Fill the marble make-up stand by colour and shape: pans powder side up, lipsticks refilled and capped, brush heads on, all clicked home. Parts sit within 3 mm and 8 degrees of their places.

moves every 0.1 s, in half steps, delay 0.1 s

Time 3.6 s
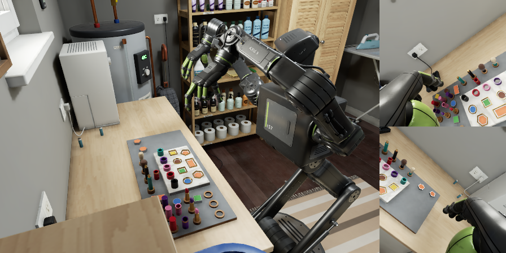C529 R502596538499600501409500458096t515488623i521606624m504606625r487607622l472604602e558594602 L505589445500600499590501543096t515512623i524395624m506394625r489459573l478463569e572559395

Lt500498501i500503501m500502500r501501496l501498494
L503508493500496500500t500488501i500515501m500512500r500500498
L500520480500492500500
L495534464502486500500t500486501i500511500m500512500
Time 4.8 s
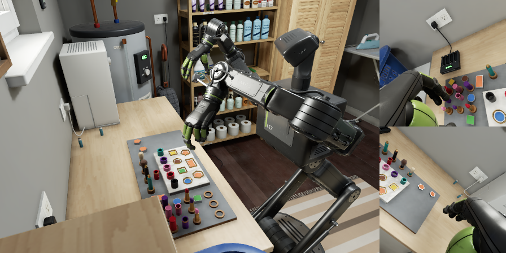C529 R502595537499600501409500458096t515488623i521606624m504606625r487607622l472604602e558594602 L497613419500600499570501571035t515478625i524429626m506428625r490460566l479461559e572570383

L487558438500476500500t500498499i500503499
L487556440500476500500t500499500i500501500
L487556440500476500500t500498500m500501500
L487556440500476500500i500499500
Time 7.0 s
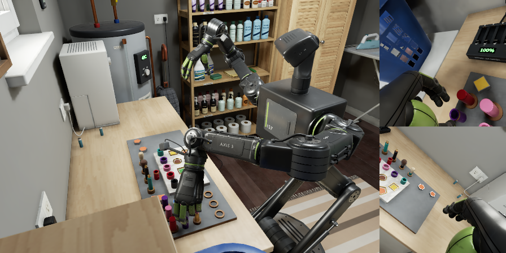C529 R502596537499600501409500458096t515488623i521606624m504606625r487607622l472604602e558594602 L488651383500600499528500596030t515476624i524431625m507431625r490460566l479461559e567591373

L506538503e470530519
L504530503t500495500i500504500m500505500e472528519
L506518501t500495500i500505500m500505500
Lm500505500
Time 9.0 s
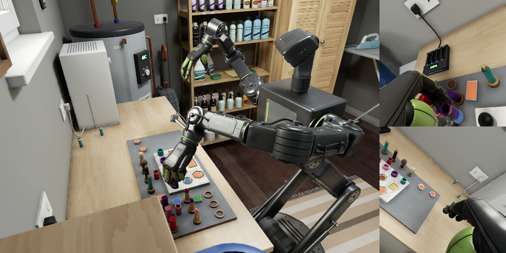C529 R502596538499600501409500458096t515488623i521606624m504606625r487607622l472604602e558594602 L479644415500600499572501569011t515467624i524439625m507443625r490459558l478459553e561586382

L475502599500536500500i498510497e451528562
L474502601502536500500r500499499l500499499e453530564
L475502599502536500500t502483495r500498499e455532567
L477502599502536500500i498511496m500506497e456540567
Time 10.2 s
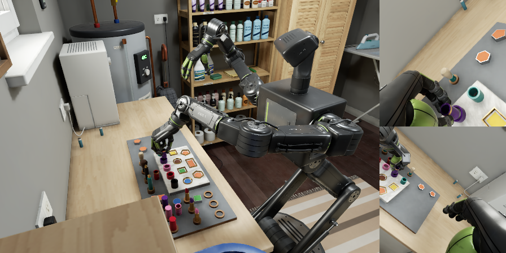C529 R502596537499600501409500458096t515488623i521606624m504606625r487607622l472604602e558594602 L464648461500600499599500514011t515467624i523439625m507443625r490457556l478458551e545599408

hold
L505508497505500505500
L503514493509500508500
L503516493
L507516497
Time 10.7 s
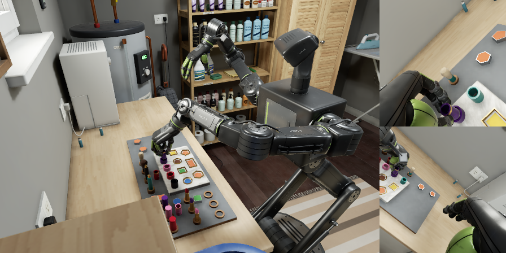C529 R502596538499600501409500458096t515488623i521606624m504606625r487607622l472604602e558594602 L464650460497600503599503514011t515467624i523439625m507443625r490457556l478458551e545600405

L506522501
L506524501
L506514501
L506504499
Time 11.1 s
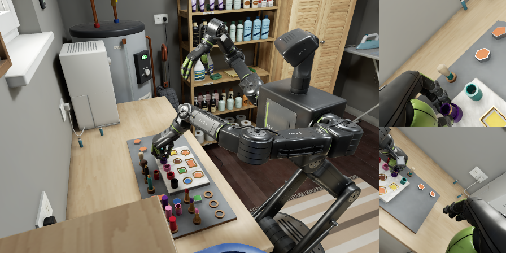C529 R502596538499600501409500458096t515488623i521606624m504606625r487607622l472604602e558594602 L464654460497600503599503514011t515467624i523439625m507443625r490457556l478458551e545603405

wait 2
Lt502487496i499509498m499504499
Lt501495499i500503500m500501500
L506500499t500501500i500499500m500499500
Lt500503500i499497500m501497500
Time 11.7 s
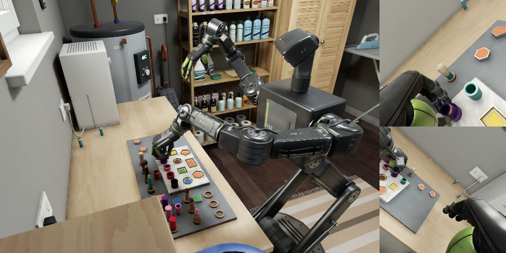C529 R502596538499600501409500458096t515488623i521606624m504606625r487607622l472604602e558594602 L464654460497600503599503514012t515467625i524438626m506443625r490457556l478458551e545603405

Lt500505499i499495499m500495499
L506498501t500508499i500491499m500488499r500502504l501502503
L508478502t500506500i500494500m500490500l501503504
L511458494500498500500t500501500i500501500m500496500r500502507l500501504
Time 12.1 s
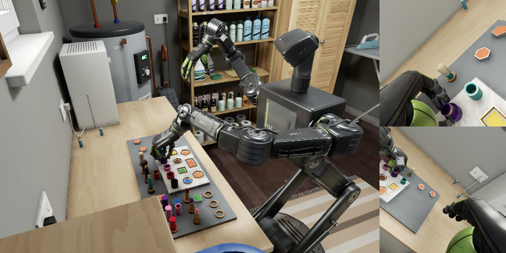C529 R502596537499600501409500458096t515488623i521606624m504606625r487607622l472604602e558594602 L464654460497600503599503514026t515474624i523431625m507435624r490458558l478459552e545603405

L524460462500496500500m500501501l500501502
L538474428498494498500t500497500i500504500l500500502e520496449
L546482409498490498500r500500502e526498438
L548486408498490498500r500500502l500500502e531504437
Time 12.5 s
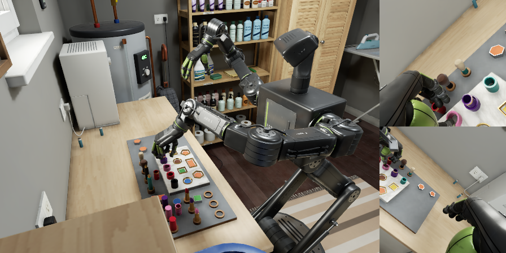C529 R502596538499600501409500458096t515488623i521606624m504606625r487607622l472604602e558594602 L469646449497600502598503518024t515473624i523434625m507433625r490459563l478460556e548598397

L548490411498492498500e532510441
L546490411498492498500r500500502l500500502e535508444
L548490411498492498500
L548488409498492498500
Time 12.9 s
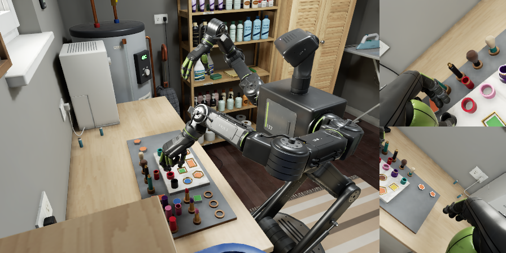C529 R502596537499600501409500458096t515488623i521606624m504606625r487607622l472604602e558594602 L478643429498600501597502525024t515473624i523434625m507433625r490460565l478460558e559596380

L548490408498492498500l501501501
L546490409498492500500
L546492411498492498500e544510462
L542498419498492498500e539512469
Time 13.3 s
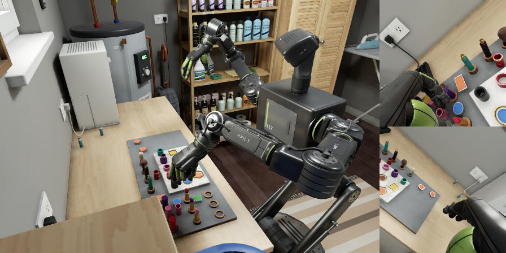C529 R502596537499600501409500458096t515488623i521606624m504606625r487607622l472604602e558594602 L488641409498600500595502531024t515473624i523434625m507433625r490460566l479461559e572597367

L529514446498494500500e518520483
L514530478
L507524497500498498500
L504508503
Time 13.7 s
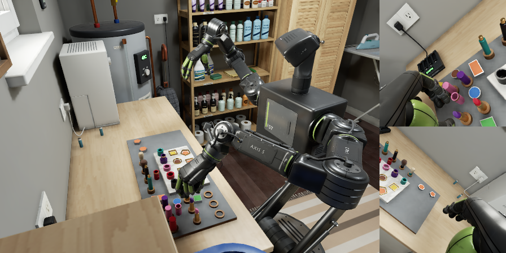C529 R502595537499600501409500458096t515488623i521606624m504606625r487607622l472604602e558595602 L493644399499600499594501534024t515473624i523434625m507433625r491460566l479461559e581598360

hold
hold
L506516503
L506534503
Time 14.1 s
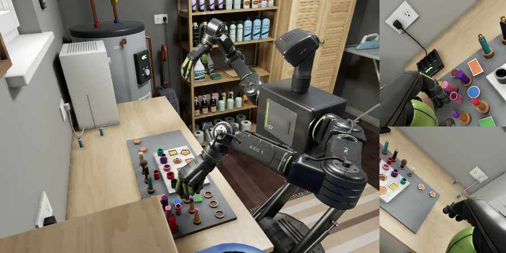C529 R502595537499600501409500458096t515488623i521606624m504606625r487607622l472604602e558595602 L493645399499600499594501534024t515473624i523434625m507433625r490460566l479461559e581599360

L504546503
L504546501t500496500i500505500m500505500
L504538501
L504524501t500496500i500505500m500505500
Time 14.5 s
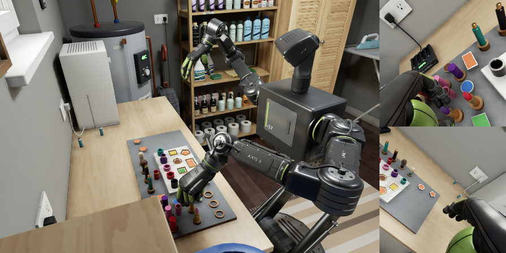C529 R502596537499600501409500458096t515488623i521606624m504606625r487607622l472604602e558594602 L493654399500600499594501534020t515471624i523436626m507436626r490460566l479461559e580603360

L506512501t500496500i500506500m500505500
Lt500496500i500505500m500505500
Lt500496500i500506500m500506500
Lt500501500i500501500m500506500
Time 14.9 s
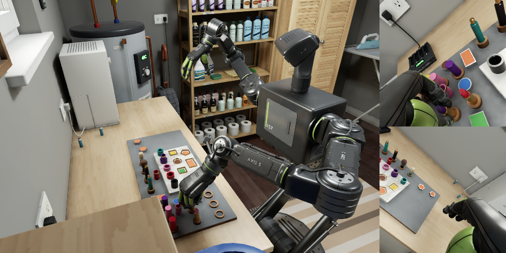C529 R502595537499600501409500458096t515488623i521606624m504606625r487607622l472604602e558594602 L493656399500600499594501534009t515467624i524442626m507442626r490460566l479461559e580605359

Lm500503500
Lt501493498i499504498m499502498
L504498501t501486496i499507498m499503497r500500497l500500498
L504480501500502500500i499506498l501500497
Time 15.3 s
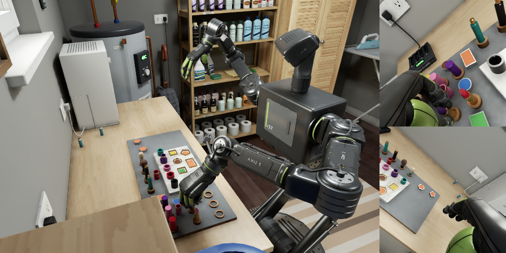C529 R502596537499600501409500458096t515488623i521606624m504606625r487607622l472604602e558594602 L493656399500600499594501534008t515467624i523444625m506445625r491460566l479461559e580605359

L504456503t501488496i499507498m500504498e483482513
L503430507500506500500m500505498r499500497l501499497
L499416516500510500500
L485432544500512500500t502489497i498508497r500500497l500500498
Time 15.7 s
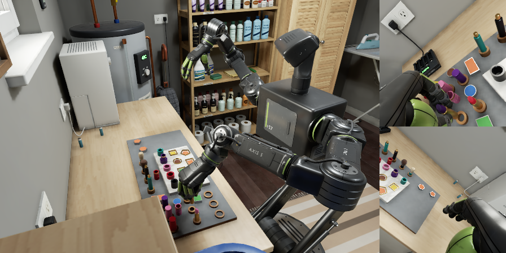C529 R502596537499600501409500458096t515488623i521606624m504606625r487607622l472604602e558595602 L493645400499600499595501531005t515465624i524444626m506444625r490460562l479461555e581600360

L472458572500512500500t502488497r500500497l500500498
L463482587500512500500l500500498e421494562
L462496592500512500500t502487496r500499497l500499498e422500566
L462502592502510500500i498508497e423508571
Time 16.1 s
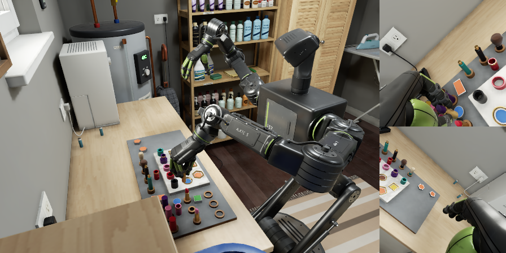C529 R502596537499600501409500458096t515488623i521606624m504606625r487607622l472604602e558594602 L485636416500600499598501522005t515465624i524444626m506444625r490460559l479460553e571594368

L464502591502510500500m500506497l500499499
L464502593502510502500t502486495r500499499l500499499
L464502593500510502500
L464502591500512500500i498509496r499499499l500499499
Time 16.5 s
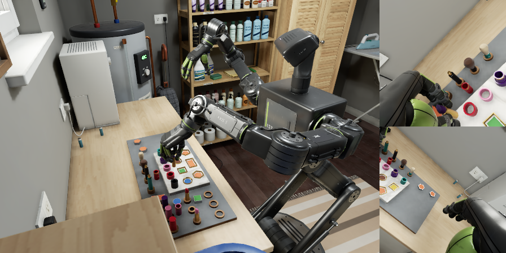C529 R502596537499600501409500458096t515488623i521606624m504606625r487607622l472604602e558594602 L476637436499600500599501515005t515465624i524444626m507444625r490459557l478459552e558593382

L464502591502512500500e448518592
L464506589502510502500t503484495i498510496m499507497r499499499
L470508582500510502500r500499499
L483518554500508500500
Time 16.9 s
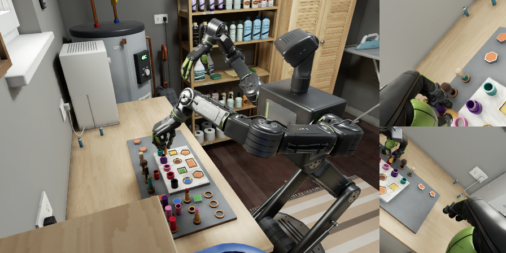C529 R502596538499600501409500458096t515488623i521606624m504606625r487607622l472604602e558594602 L466637456499600499600501506005t515464624i524444625m506444625r490458556l478458551e549593400

L496528522502504502500
L504520503
L506506499
hold
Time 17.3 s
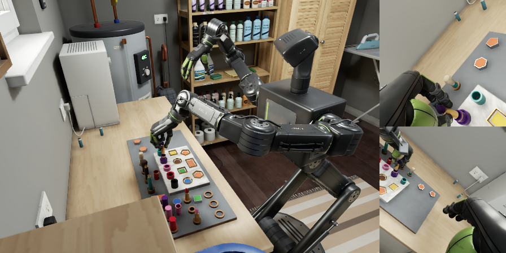C529 R502596537499600501409500458096t515488623i521606624m504606625r487607622l472604602e558594602 L464641461499600500600501503005t515464624i524444625m506444625r490457556l478458551e546596406

hold
L506510501
L506518501
L506520499
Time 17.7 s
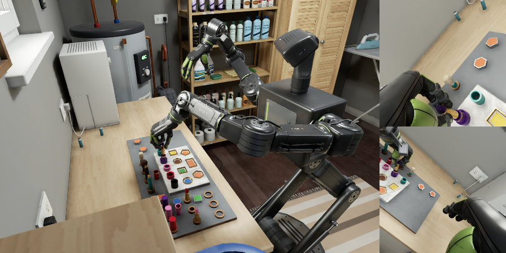C529 R502596538499600501409500458096t515488623i521606624m504606625r487607622l472604602e558594602 L464643461499600500600502503005t515464624i524444625m506444625r490457556l478458551e546597406

L506520499
L506524499
L506526501
L506516501
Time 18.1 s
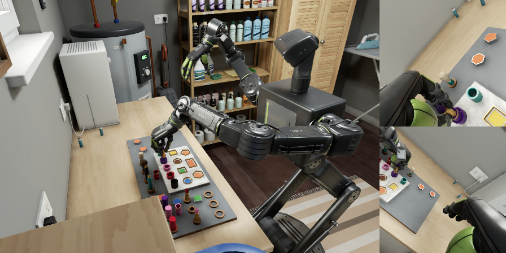C529 R502596538499600501409500458096t515488623i521606624m504606625r487607622l472604602e558594602 L464648461499600500600501503005t515464624i524444625m506444625r490457556l478458551e545599406

L506506501
hold
hold
L506510499
L506516499500500500500
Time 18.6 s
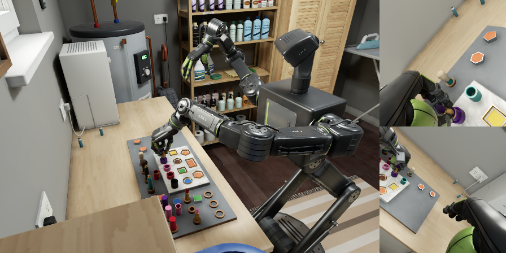C529 R502596538499600501409500458096t515488623i521606624m504606625r487607622l472604602e558594602 L464649461498600500600502503005t515464624i524444625m506444625r490457556l478458551e545600406

L506520499e493520515
L506526499
hold
Lt502485494i498508497m500507497
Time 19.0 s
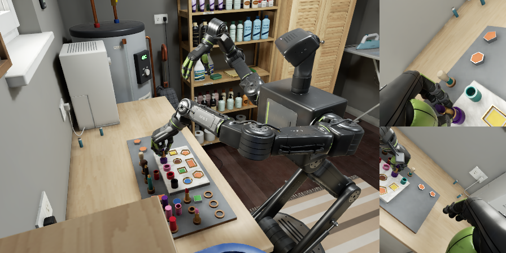C529 R502595538499600501409500458096t515488623i521606624m504606625r487607622l472604602e558594602 L464649461497600500600503503004t515464624i524445625m506445625r490457556l478458551e545600405

hold
hold
L508514500
L508504500
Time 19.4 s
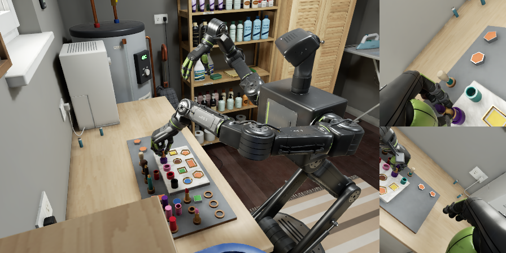C529 R502596538499600501409500458096t515488623i521606624m504606625r487607622l472604602e558594602 L463649461497600500600503503004t515464623i524445625m506445624r490457556l478458551e545600406

L508496502
L508492502
L508490500
hold
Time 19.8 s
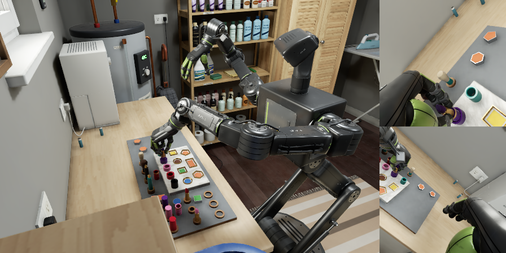C529 R501596538499600501409500458096t515488623i521606624m504606625r487607622l472604602e558594602 L463648461498600500600502503005t515465623i524444625m506445625r490457556l478458551e545599406

L508498500
hold
hold
L506506501
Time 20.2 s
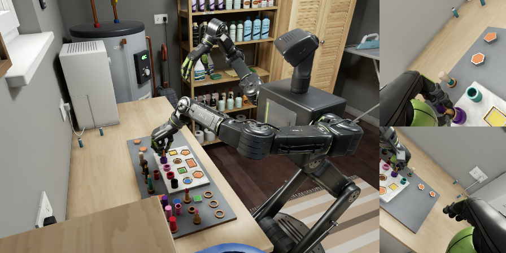C529 R502596538499600501409500458096t515488623i521606624m504606625r487607622l472604602e558594602 L464647461498600500600502503005t515465623i524444625m506445625r490457556l478458551e545599406

L506508501t502488497i498506498m499506497
L506506499t501496499i499502499m500502499
L506504499t500501500i500499500m500499500
Lt500503500i500497500m500497500
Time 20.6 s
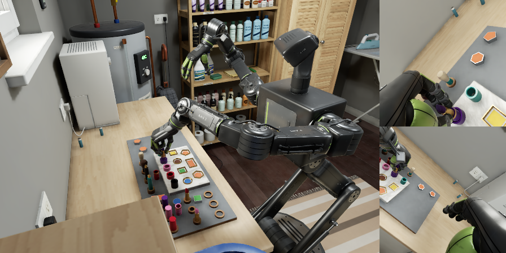C529 R502596538499600501409500458096t515488623i521606624m504606625r487607622l472604602e558594602 L464649461498600500600502503006t515465624i524444625m506445625r490457556l478458551e545599406

Lt500505500i500495500m500495500
Lt500508500i500491500m500490500r500502504l500502504
Lt500505500r500501504l500501503
Lt500502500i500496500m500495500r500502507l501502506
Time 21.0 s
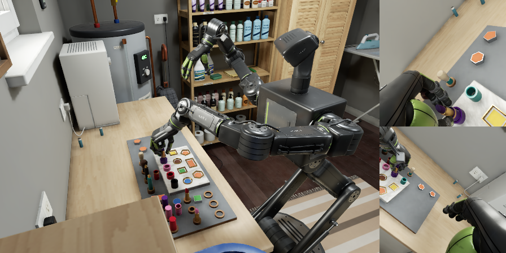C529 R502596538499600501409500458096t515488623i521606624m504606625r487607622l472604602e558594602 L464649461498600500600502503016t514470624i524439625m506439625r490458557l478459551e545600406

hold
Lr500500504l500500503
L508496500r500500502l500500502
L508480500r500500502l500500502
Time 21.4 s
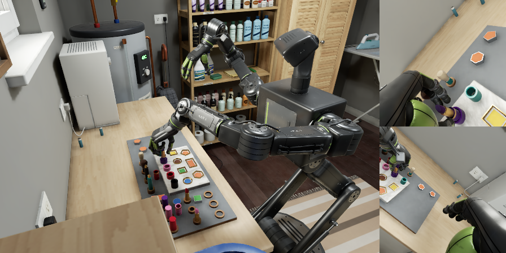C529 R502596538499600501409500458096t515488623i521606624m504606625r487607622l472604602e558594602 L464649461498600500600502503023t514472624i524434625m506434625r490459563l479461557e545600406

L507462497
L507452487r500500502
L510454471t500503500i500496500m500497500
L514474440
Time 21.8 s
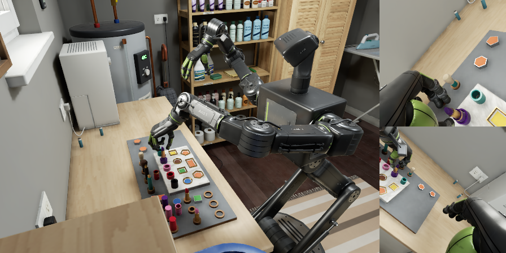C529 R502596538499600501409500458096t515488623i521606624m504606625r487607622l472604602e558594602 L464642460498600500600502503023t515472624i524434625m506434625r490459565l478461559e546596405

L515498413e516516450
L515510401
L517510403
L516510405
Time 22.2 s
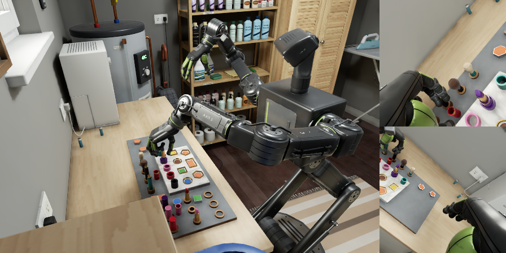C529 R502596537499600501409500458096t515488623i521606624m504606625r487607622l472604602e558594602 L466639443498600500600502503029t514475624i524431625m506431625r490459566l478461559e552595392

L516510405498500498500
L517510403e519528465
L517512403e518526469
L516516405e517528473
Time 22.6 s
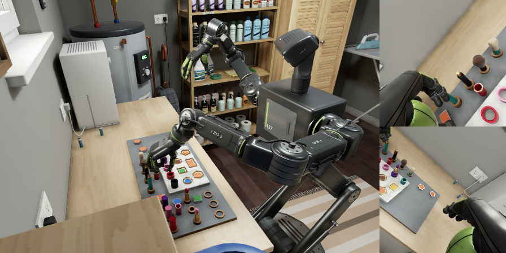C529 R502596538499600501409500458096t515488623i521606624m504606625r487607622l472604602e558594602 L468641421499600499600501503029t514475624i524431625m506431625r490459566l478461559e560599378

L516520416
L512526447
L508530481
L504522499
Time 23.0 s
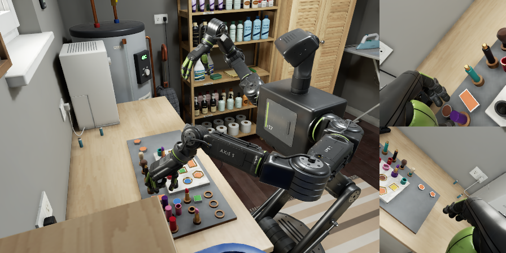C529 R502595537499600501409500458096t515488623i521606624m504606625r487607622l472604602e558594602 L471645404499600499600501503029t514475624i524431625m506431625r490459566l478461559e567602369

hold
hold
hold
L506520499
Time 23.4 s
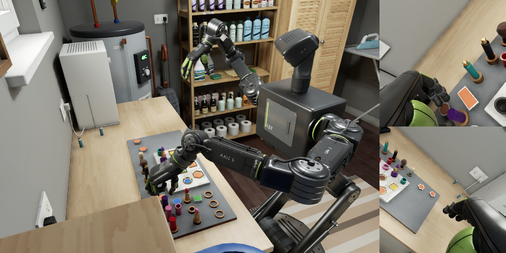C529 R502596538499600501409500458096t515488623i521606624m504606625r487607622l472604602e558595602 L470648404499600499600501503029t514475624i524431625m506431625r490459566l478461559e567604369

L506540499500500498500t501496500i500505500m500505500
L506544501
L504532501i500506500
L506518501t500497501i500506500m500505500
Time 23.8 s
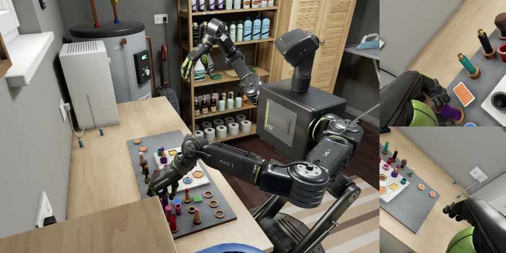C529 R502596537499600501409500458096t515488623i521606624m504606625r487607622l472604602e558594602 L471654403500600499600500503023t515472624i524434626m506434625r490459566l478461559e567607369

Lt500497500i500506500m500505500
Lt500497500i499506500m500505500
Lt500495500i499506500m500505500
Lt500498499i499502499m500501499
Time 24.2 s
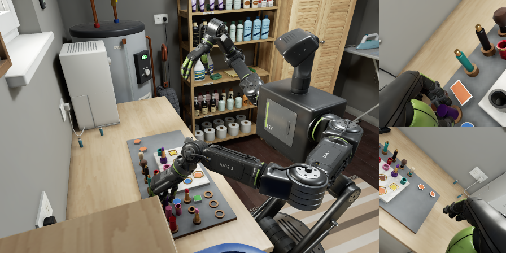C529 R502596537499600501409500458096t515488623i521606624m504606625r487607622l472604602e558594602 L471657404500600499600500503015t515470624i524440626m506440625r490459566l478461559e567608369

Lt501491497i499504498m500503498r500500498l501500499
L506498501t501484495i499507497m500506497r500500497l501500497
L506482501t502482494i499508497m500507497
L505460505t501484495i498509497r500500497
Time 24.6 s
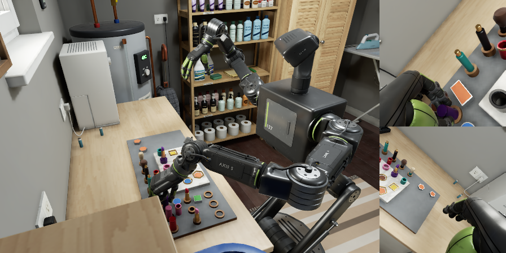C529 R502596537499600501409500458096t515488623i521606624m504606625r487607622l472604602e558594602 L471656403500600499600500503013t515469624i524441626m506440625r490459565l479461558e567608369

L503446529m499508497r500500497l500500498e466478536
L500442555l501499498
L498450575r500500497l501499498
L495462587l500499498
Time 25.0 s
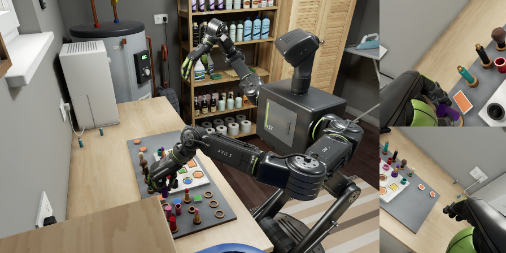C529 R502595537499600501409500458096t515488623i521606624m504606625r487607622l472604602e558595602 L470646409500600499600500503012t515468624i523441626m506441625r490460561l479460555e565601372

L494468593r500499497l500500498
L495470591
L497470591r500499497l500499498
L497470591e453490583
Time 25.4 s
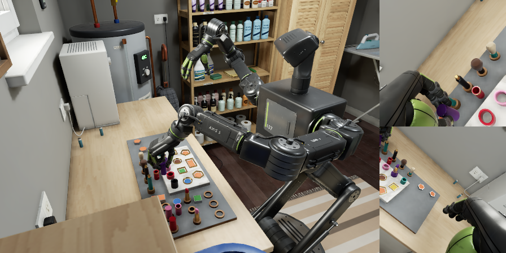C529 R502596538499600501409500458096t515488623i521606624m504606625r487607622l472604602e558594602 L467638429500600499600500503012t515468624i523441625m506441625r490459558l479460553e556596383

L497470591
L497470591r499499499
L497476591
L498480583
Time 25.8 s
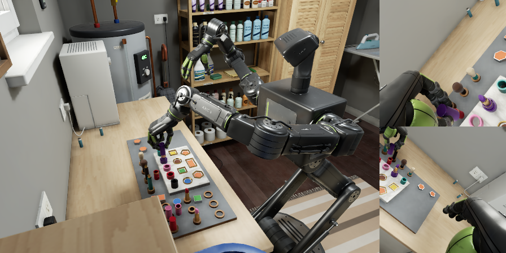C529 R502596538499600501409500458096t515488623i521606624m504606625r487607622l472604602e558594602 L465631449500600499600500503012t515468624i523441625m506441625r490458556l478459551e550591398

L502502553
L504520523
L506518503
hold
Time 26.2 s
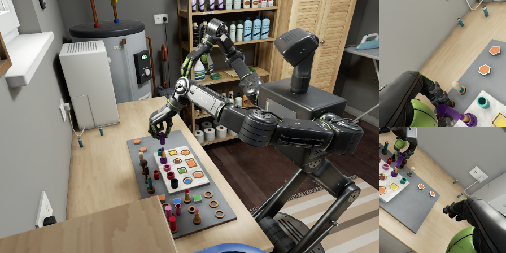C529 R502596538499600501409500458096t515488623i521606624m504606625r487607622l472604602e558594602 L464631462500600499600500503012t515468624i523441625m506441625r490458556l478458551e546591409

hold
hold
L506510501500500502500
L504518501
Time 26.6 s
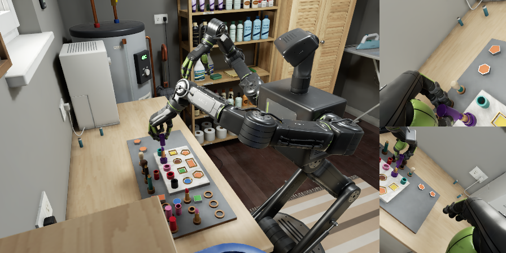C529 R502596537499600501409500458096t515488623i521606624m504606625r487607622l472604602e558594602 L464631461500600499600500503012t515468624i523441625m506441625r490458556l478458551e546591408

L504522499498500502500e490524518
L506526499e488526518
L506530501e486532518
L506536499
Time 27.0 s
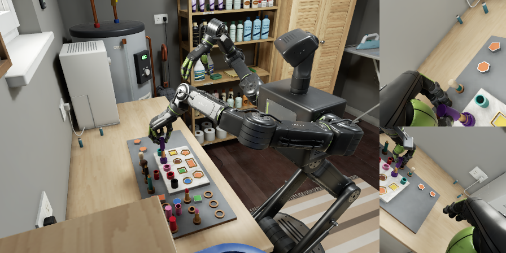C529 R502596537499600501409500458096t515488623i521606624m504606625r487607622l472604602e558594602 L463636461499600498600501503012t515468624i523441625m506441625r490458556l478458551e546593408

L506536499
L506532499
L506518501
hold
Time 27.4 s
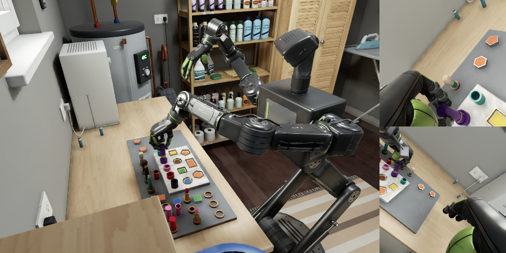C529 R502596538499600501409500458096t515488623i521606624m504606625r487607622l472604602e558594602 L463644461499600498600501503012t515468624i523441625m506441625r490458556l478458551e545596407

hold
hold
Lt501488497i499507498m500506498
L506502499t500496499i500502499m500502499
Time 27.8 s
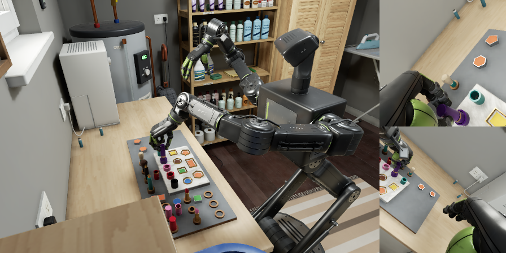C529 R502596538499600501409500458096t515488623i521606624m504606625r487607622l472604602e558594602 L463644461499600498600502503012t515468624i523441625m506441625r490458556l478458551e545596407

Lt500501500i500499500m500499500
Lt500503500i500496500m500497500
Lt500505500i500495500m500495500
L508498502t500507500i500490500m500491500r500500503l500501501
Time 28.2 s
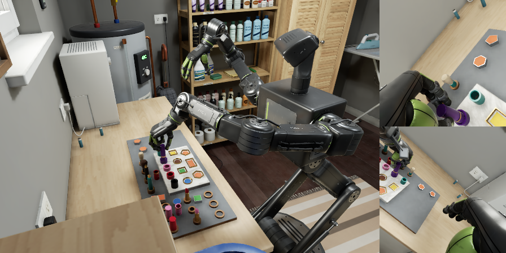C529 R502596538499600501409500458096t515488623i521606624m504606625r487607622l472604602e558594602 L463644461499600498600501503017t514470624i524439626m506439625r490458556l478458551e545596407

L508476502t500505500i500493500r500501504l501502505
L508456500t501494500i500505500m500504500r500502509l501502508
L508462500502500498500t501494500i500505500m500505500
L506478499i500506500
